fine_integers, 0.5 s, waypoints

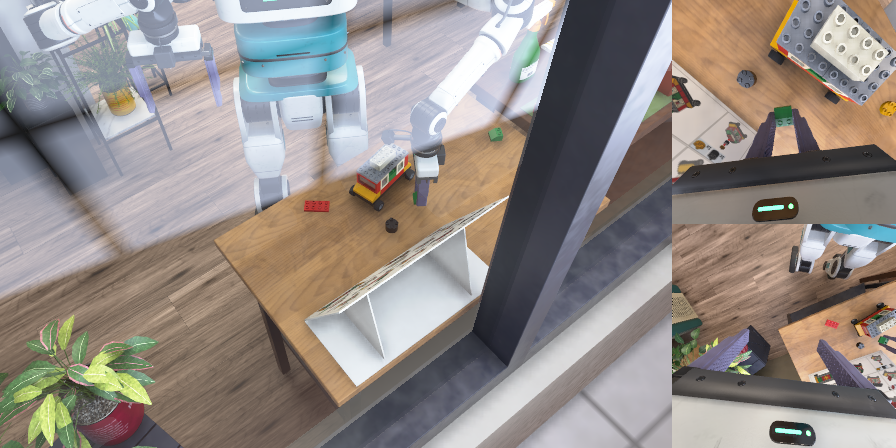R 377 -226 372, 0 0 -100, 0 100 0, 128. L 430 276 51, 1 0 -100, -100 7 -1, 30. Base. Camera 1349 43 1215, -59 1 -81, 9 99 -5
37709,-22638,37186,-2,-31409,-2,12800,43028,27625,5061,-21430,22917,-73,3042,0,0,0

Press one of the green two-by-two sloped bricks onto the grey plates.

37655,-22712,37214,0,-31418,-4,12800,40830,22498,14861,-26149,17443,-37,2141,-4,-1,-3
